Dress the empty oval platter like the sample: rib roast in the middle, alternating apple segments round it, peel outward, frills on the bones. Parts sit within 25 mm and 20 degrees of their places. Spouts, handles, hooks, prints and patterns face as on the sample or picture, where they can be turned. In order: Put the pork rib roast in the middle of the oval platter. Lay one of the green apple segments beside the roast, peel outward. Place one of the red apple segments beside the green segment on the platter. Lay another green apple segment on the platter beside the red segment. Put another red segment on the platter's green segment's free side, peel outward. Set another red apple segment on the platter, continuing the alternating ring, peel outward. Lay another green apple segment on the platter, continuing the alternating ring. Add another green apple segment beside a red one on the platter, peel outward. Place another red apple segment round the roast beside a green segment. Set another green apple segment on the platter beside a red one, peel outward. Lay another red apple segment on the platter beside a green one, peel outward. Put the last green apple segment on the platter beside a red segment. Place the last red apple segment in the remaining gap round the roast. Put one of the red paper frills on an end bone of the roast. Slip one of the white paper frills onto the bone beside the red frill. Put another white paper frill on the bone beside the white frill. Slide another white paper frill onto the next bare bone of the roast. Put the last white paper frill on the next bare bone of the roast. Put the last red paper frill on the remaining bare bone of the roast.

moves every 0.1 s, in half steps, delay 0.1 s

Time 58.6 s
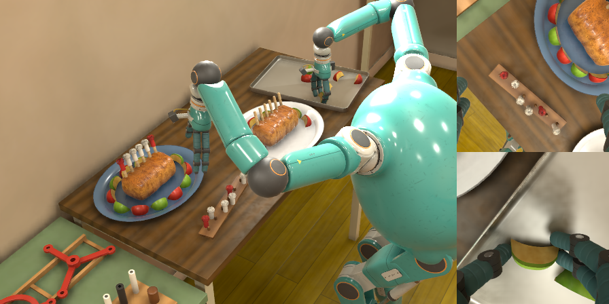C538 R567793711500600500473500596041t500470645i512527646m488530647e636721735 L464738564479598501474493596126t500575645i512426647m488426647e510717508

Rt500507499i500497500m500492499
R500498500t500506499
R500492500
R500476500t500506499i500498500m500491498
R498460494t500504499i500501500m500492498
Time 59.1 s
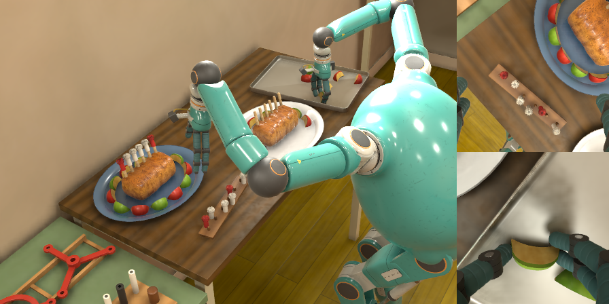C538 R567792711500600500473500596038t500472645i512524646m488531647e636721735 L464738564479598501474493596126t500575645i512426647m488426647e510717508

R494448473t500502500i500502500m500494499
R488444447500504500500
R480458416500512500500
R471474392500522500500t500504499e417470488
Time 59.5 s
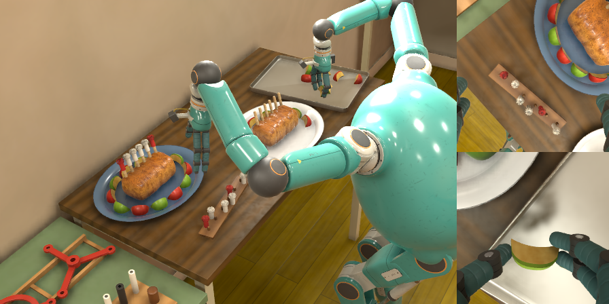C538 R565781703500600500476500597040t500471646i512525646m488530647e630717734 L464738564479598501474493596126t500575645i512426647m488426647e510717508

R467490380499532498500e397466480
R465500381499538498500t500505499i500499500m500494499e388470470
R461510382500538500500t500505499m500493499e383478461
R457518390501530502500t500506499i500498500e385484452
